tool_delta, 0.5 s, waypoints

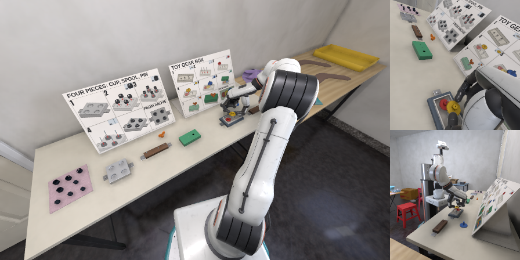R 215 577 627, -6 99 -15, -95 -1 30, 14, tips 24 41 155, 25 90 156, 9 62 96, -14 58 86, -30 57 77. Base. Head -15 49. Camera 622, 0 75 66, 100 0 0

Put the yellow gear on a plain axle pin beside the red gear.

R500500505500500500497t500502500i500498499m500500499r500500500l500501499 B500500500
